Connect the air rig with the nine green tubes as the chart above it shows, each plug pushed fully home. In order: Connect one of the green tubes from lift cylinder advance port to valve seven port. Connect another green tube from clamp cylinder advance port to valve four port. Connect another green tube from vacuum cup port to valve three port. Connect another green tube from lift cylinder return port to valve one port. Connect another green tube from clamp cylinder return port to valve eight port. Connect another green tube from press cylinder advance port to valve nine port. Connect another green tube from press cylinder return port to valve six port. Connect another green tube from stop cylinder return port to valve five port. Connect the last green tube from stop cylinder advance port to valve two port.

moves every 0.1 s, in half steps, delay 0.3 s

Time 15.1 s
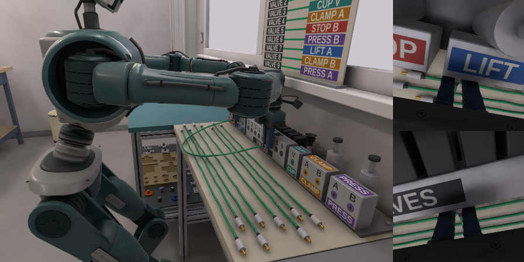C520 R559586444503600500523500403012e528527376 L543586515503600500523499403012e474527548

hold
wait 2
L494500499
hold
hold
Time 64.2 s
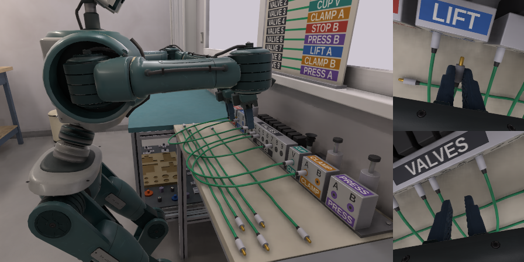C520 R546573455521598501504500400020e528516379 L537580502520598505523501403012e471521550

R500502500 L502506500
hold
L500500500
R500500500
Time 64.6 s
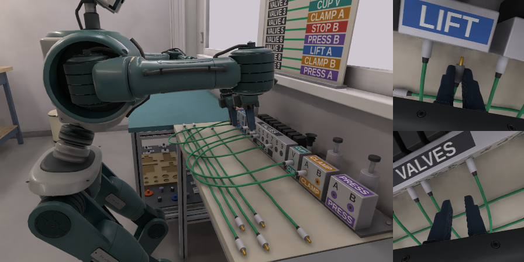C520 R547572452521598501503500400020e528516376 L540586502520598505523500403012e472524549

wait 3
L506500501
L511500505
L514500503
L512500503
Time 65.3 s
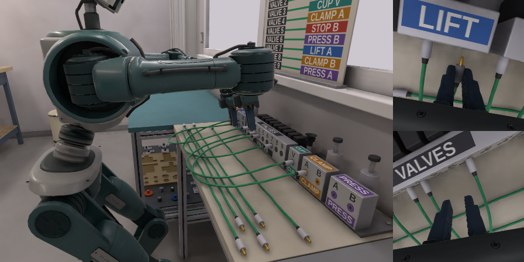C520 R547572452521598501503500400020e528516377 L540586502521598505523500403012e472524549

L510500502
L512500503
L514500501
L518500504
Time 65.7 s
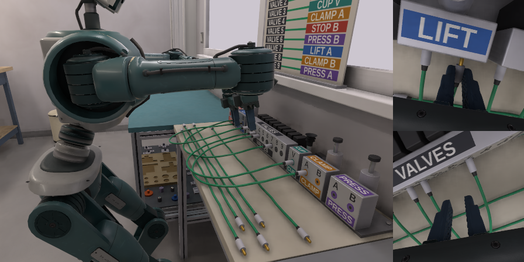C520 R547572452521598501503500400020e528516377 L542586502520598505523500403012e474524548

L523500508
L523500508e508494494
L521502507
hold
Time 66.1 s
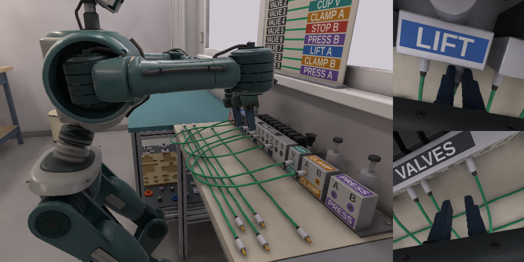C520 R547572452521598501503500400020e528516377 L544586503520598505523500403012e475524547

L509502504
L503502503
L502500500
L500500500
